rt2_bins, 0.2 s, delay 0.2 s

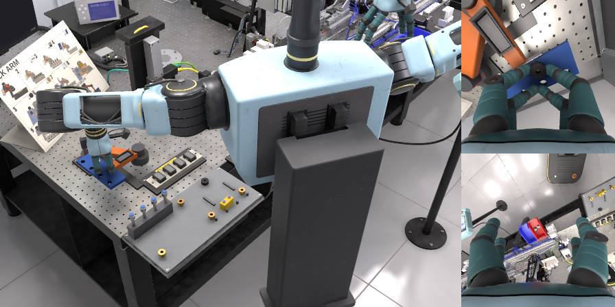R 290 -348 496, 0 0 -100, 0 100 0, 112, tips 19 -66 131, 19 66 131, -19 66 131, -19 -66 131. L 436 419 113, 0 0 -100, -100 2 0, 18, tips 18 17 131, 19 -17 131, -19 -6 128, -19 6 127. Base. Camera -758 396 1180, 71 -22 -67, -30 -95 0

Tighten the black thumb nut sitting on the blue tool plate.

0 128 128 128 128 128 128 0 128 128 128 128 128 128 128 128 128 128 128 128 128 128 128 128 128 128 185 128 132 128 128 123 128 128 120 129 128 135 129 128 128 128
